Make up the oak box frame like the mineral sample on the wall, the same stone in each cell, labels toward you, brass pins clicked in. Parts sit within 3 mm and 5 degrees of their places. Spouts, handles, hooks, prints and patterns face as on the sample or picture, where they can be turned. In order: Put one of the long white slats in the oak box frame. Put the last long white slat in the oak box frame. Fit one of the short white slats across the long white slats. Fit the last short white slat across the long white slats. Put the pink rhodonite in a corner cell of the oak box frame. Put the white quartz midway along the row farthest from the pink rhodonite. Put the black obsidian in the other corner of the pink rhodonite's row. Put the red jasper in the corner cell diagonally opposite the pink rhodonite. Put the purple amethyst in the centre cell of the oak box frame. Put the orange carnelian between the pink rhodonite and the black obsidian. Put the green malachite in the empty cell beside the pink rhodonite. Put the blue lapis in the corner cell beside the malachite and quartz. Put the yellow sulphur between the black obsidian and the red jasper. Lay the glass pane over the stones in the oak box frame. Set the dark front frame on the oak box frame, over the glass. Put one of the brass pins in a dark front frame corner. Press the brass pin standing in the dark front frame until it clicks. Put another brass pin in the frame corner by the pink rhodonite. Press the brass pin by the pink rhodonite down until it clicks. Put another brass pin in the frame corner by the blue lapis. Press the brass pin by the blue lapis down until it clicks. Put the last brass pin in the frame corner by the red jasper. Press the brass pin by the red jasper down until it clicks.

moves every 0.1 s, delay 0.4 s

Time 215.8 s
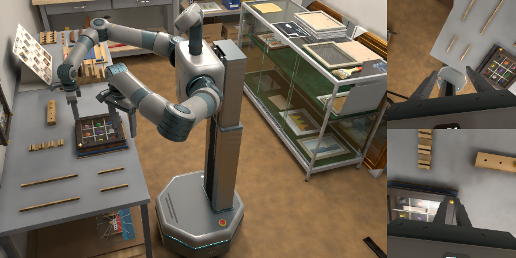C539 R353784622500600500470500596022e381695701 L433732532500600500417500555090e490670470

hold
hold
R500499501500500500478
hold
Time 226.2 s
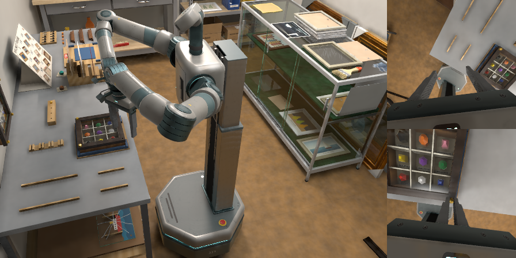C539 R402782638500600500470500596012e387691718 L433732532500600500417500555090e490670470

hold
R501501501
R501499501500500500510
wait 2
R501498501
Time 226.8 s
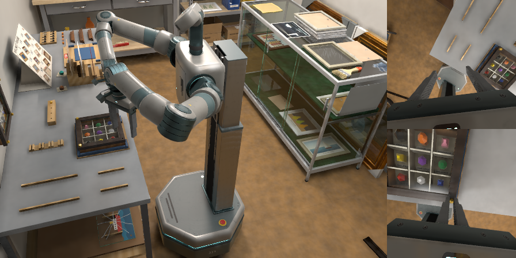C539 R402784637500600500470500596012e387692717 L433732532500600500417500555090e490670470

R501497501
R501491501
R501485500
R501486500
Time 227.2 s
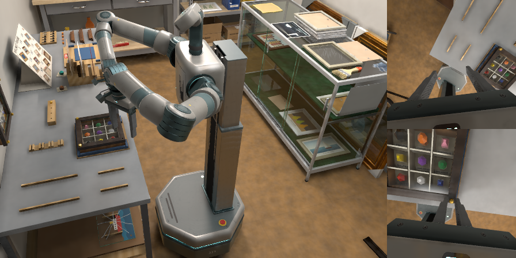C539 R401784637500600500470500596022e387692717 L433732532500600500417500555090e490670470

hold
hold
hold
R500500501500500500478
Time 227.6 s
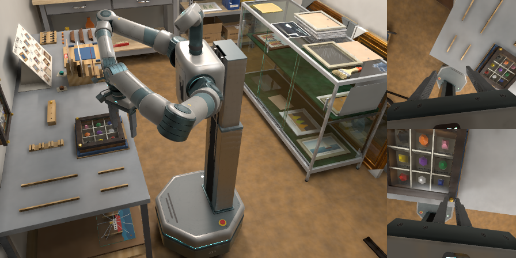C539 R401780637500600500470500596022e387691718 L433732532500600500417500555090e490670470

hold
hold
hold
R501501500
R501504500
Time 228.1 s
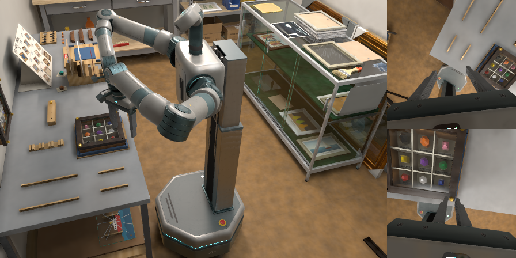C539 R401779637500600500470500596011e387689718 L433732532500600500417500555090e490670470

R501507501
R501507501
R501507501
R501507500
R501510500
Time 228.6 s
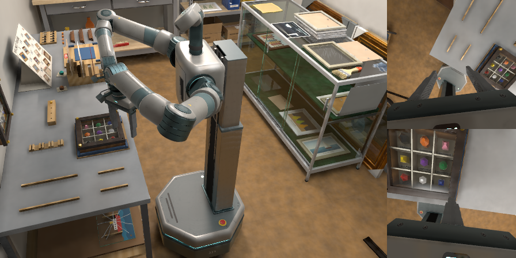C539 R401780637500600500470500595000e387690718 L433732532500600500417500555090e490670470

R501513500
R501513501
hold
hold
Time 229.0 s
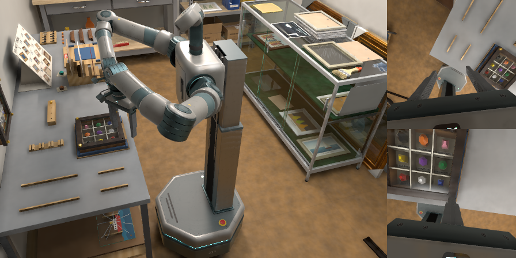C539 R401782638500600500470500596000e387691718 L433732532500600500417500555090e490670470

hold
R500495501
R495484502500500500528e504488505
R478481508e508487514
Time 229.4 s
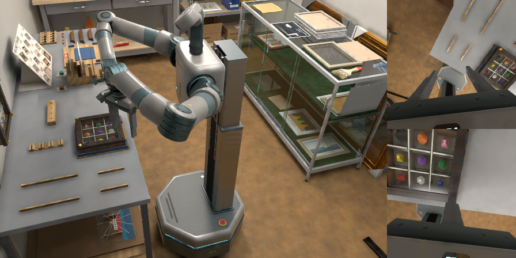C539 R401783638499600500470499595000e387692717 L433732532500600500417500555090e490670470

R460484514
R447492519
R441497521
R439499521
R440500520
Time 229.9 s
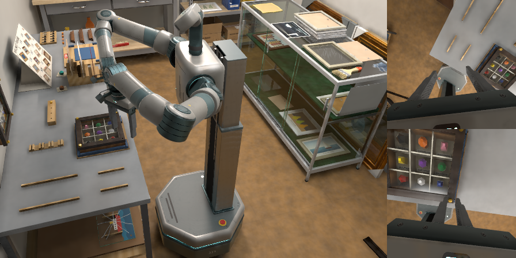C539 R399780638499600500470499595028e388690719 L433732532500600500417500555090e490670470

R440499520e501506505
R441499520e499504500
R440499521500500501500e497502495
R440500520
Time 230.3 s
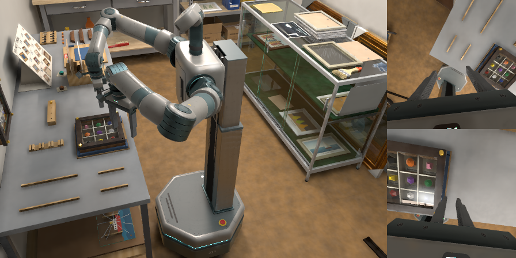C539 R379778645500600500470500595028e391691727 L433732532500600500417500555090e490670470

R440499520
R440499520
R441499520
R440499520
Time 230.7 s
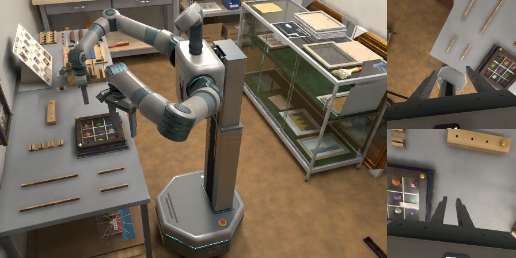C539 R357778652501600500470500595028e391693728 L433732532500600500417500555090e490670470

R440499519e487509471
R441500519e485510465
R443500518e485511460
R447502517
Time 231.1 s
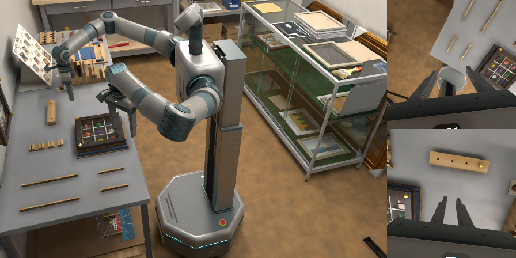C539 R335778659501600500470500596028e389696724 L433732532500600500417500555090e490670470

R460508513
R477516507
R491515503
hold
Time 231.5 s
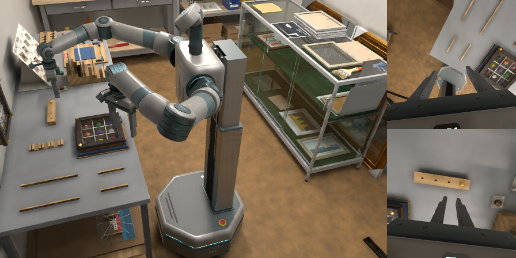C539 R314778666501600500470501595028e384699713 L433732532500600500417500555090e490670470

hold
R501500500
hold
hold
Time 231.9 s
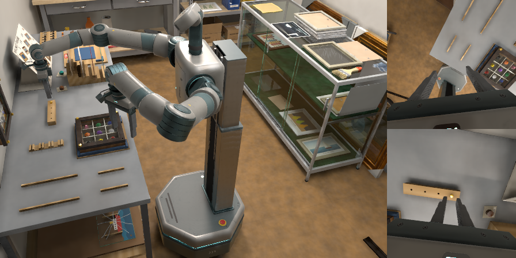C539 R303783670501600500470500595028e381705704 L433732532500600500417500555090e490670470

R501509500
R501519500
R502525500
R502522500
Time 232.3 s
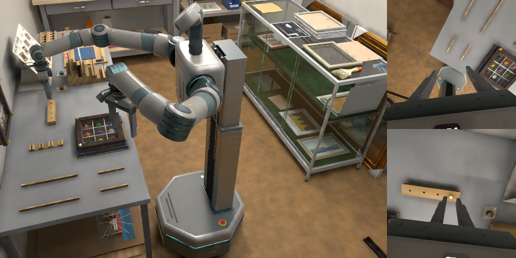C539 R303783670500600500470500595028e381705703 L433732532500600500417500555090e490670470

R502514500
hold
hold
hold
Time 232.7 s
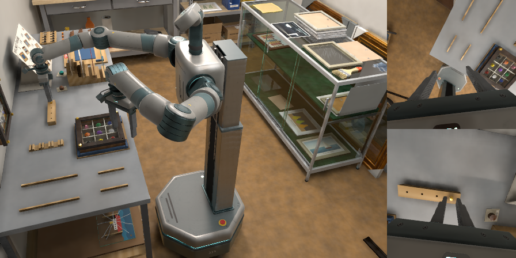C539 R302789670500600500470500596028e381708703 L433732532500600500417500555090e490670470

R501499501500500500472
hold
hold
hold
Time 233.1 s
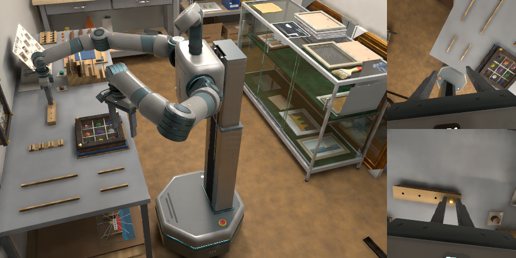C539 R303793670500600500470500595028e380710703 L433732532500600500417500555090e490670470

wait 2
R502488500
R502474500e500485497
R502458500
R505450498
R518459488
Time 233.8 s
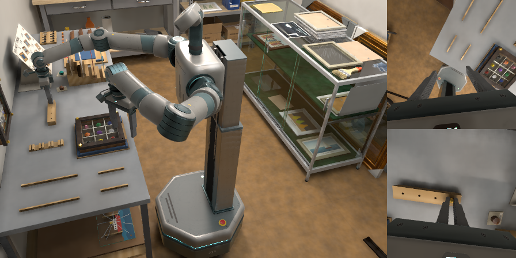C539 R302793670500600500470500595012e380710702 L433732532500600500417500555090e490670470

R533475477
R546491467e507485519
R551496463e506487515
R554499461e505488510
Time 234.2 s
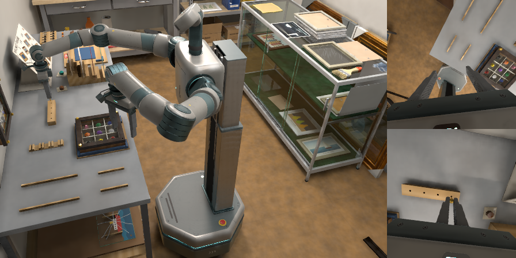C539 R303781669500600500470500595012e381703704 L433732532500600500417500555090e490670470

R554500460
R554500460
R554500461
R554500461
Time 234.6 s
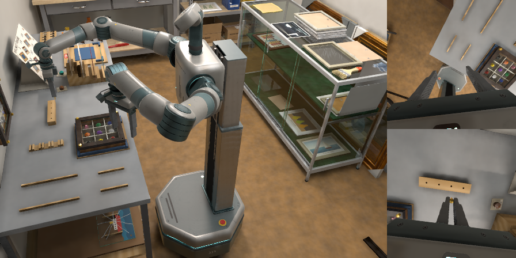C539 R316775659499600501470499595012e384696711 L433732532500600500417500555090e490670470

R554500461e498493489
R554499460e497492485
R554499460e496492481
R554500460e495493478
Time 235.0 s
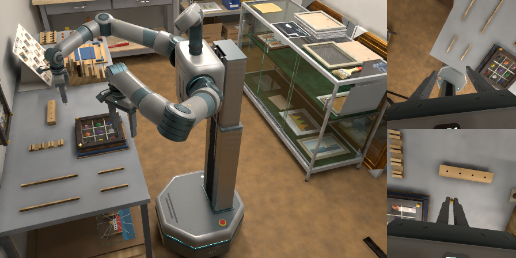C539 R335775645499600501470499595012e385693713 L433732532500600500417500555090e490670470

R553500461
R553499461
R553499461
R554499461
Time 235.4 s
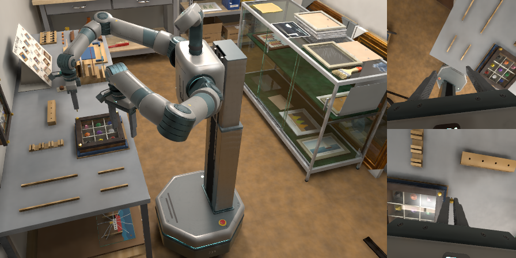C539 R354775631499600501470499596012e384690709 L433732532500600500417500555090e490670470

R554499461e496493461
R554500462e497493457
R553500462e499492453
R553500462
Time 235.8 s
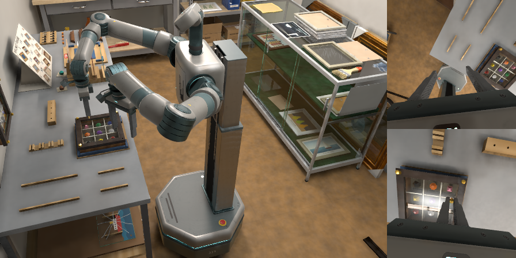C539 R372775617499600501470499596012e382687699 L433732532500600500417500555090e490670470

R553499462
R553499463
R550500464
R540504472
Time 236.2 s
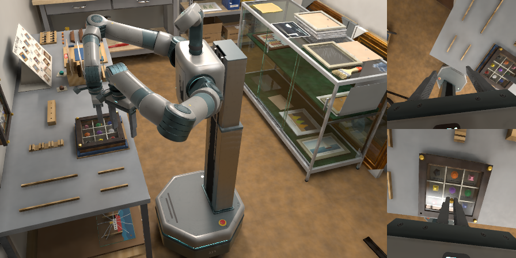C539 R391775603499600501470499596012e381684684 L433732532500600500417500555090e490670470

R527508482
R514507492
hold
hold
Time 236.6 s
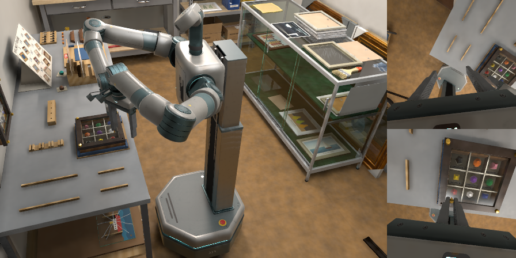C539 R409775589499600501470499596012e383683665 L433732532500600500417500555090e490670470

hold
hold
hold
hold
